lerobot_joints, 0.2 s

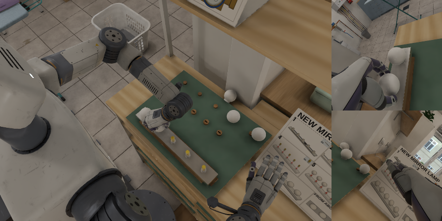R joints 21 85 -72 121 -51 -33 123, 442 -339 135, 46 10 -88, 86 19 47, 30, tips 55 104 75, 27 143 97, 4 153 102, -17 145 97, -40 123 85. L joints 70 15 -108 94 89 -101 -147, 368 91 82, 0 0 -100, 63 -77 0, 49, tips 15 -14 124, 24 -78 125, 6 -77 125, -10 -43 56, -22 -41 51. Torso joints 872. Base. Camera 135 -373 1022, 27 45 -85, 74 -67 -12
{"right_j1.pos": 20.6, "right_j2.pos": 84.7, "right_j3.pos": -72.0, "right_j4.pos": 120.6, "right_j5.pos": -50.6, "right_j6.pos": -33.3, "right_j7.pos": 123.1, "right_grip.pos": 31, "right_thumb_x.pos": 55.3, "right_thumb_y.pos": 103.7, "right_thumb_z.pos": 74.7, "right_index_x.pos": 26.7, "right_index_y.pos": 143.3, "right_index_z.pos": 97.1, "right_middle_x.pos": 4.0, "right_middle_y.pos": 153.2, "right_middle_z.pos": 102.0, "right_ring_x.pos": -17.4, "right_ring_y.pos": 144.9, "right_ring_z.pos": 97.3, "right_little_x.pos": -39.7, "right_little_y.pos": 123.4, "right_little_z.pos": 84.7, "left_j1.pos": 70.3, "left_j2.pos": 15.2, "left_j3.pos": -107.7, "left_j4.pos": 93.7, "left_j5.pos": 88.6, "left_j6.pos": -100.6, "left_j7.pos": -147.1, "left_grip.pos": 51, "left_thumb_x.pos": 15.0, "left_thumb_y.pos": -14.2, "left_thumb_z.pos": 124.3, "left_index_x.pos": 24.0, "left_index_y.pos": -78.3, "left_index_z.pos": 125.3, "left_middle_x.pos": 6.0, "left_middle_y.pos": -77.3, "left_middle_z.pos": 125.4, "left_ring_x.pos": -10.2, "left_ring_y.pos": -42.5, "left_ring_z.pos": 55.6, "left_little_x.pos": -21.8, "left_little_y.pos": -41.4, "left_little_z.pos": 51.1, "t1.pos": 872.5, "forward.pos": 0.0, "left.pos": 0.0, "turn_left.pos": 0.0}

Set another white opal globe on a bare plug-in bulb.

{"right_j1.pos": 20.6, "right_j2.pos": 84.7, "right_j3.pos": -72.0, "right_j4.pos": 120.6, "right_j5.pos": -50.5, "right_j6.pos": -33.3, "right_j7.pos": 123.0, "right_grip.pos": 31, "right_thumb_x.pos": 55.2, "right_thumb_y.pos": 103.9, "right_thumb_z.pos": 74.9, "right_index_x.pos": 26.8, "right_index_y.pos": 142.5, "right_index_z.pos": 97.9, "right_middle_x.pos": 3.9, "right_middle_y.pos": 153.3, "right_middle_z.pos": 101.9, "right_ring_x.pos": -17.2, "right_ring_y.pos": 144.7, "right_ring_z.pos": 97.5, "right_little_x.pos": -39.7, "right_little_y.pos": 123.4, "right_little_z.pos": 84.7, "left_j1.pos": 68.2, "left_j2.pos": 17.9, "left_j3.pos": -103.8, "left_j4.pos": 91.3, "left_j5.pos": 92.9, "left_j6.pos": -98.5, "left_j7.pos": -138.0, "left_grip.pos": 59, "left_thumb_x.pos": 15.0, "left_thumb_y.pos": -9.2, "left_thumb_z.pos": 124.3, "left_index_x.pos": 24.0, "left_index_y.pos": -83.3, "left_index_z.pos": 125.3, "left_middle_x.pos": 6.0, "left_middle_y.pos": -82.8, "left_middle_z.pos": 125.4, "left_ring_x.pos": -10.6, "left_ring_y.pos": -42.1, "left_ring_z.pos": 55.8, "left_little_x.pos": -21.1, "left_little_y.pos": -40.5, "left_little_z.pos": 52.0, "t1.pos": 872.3, "forward.pos": 0.0, "left.pos": 0.1, "turn_left.pos": 0.0}
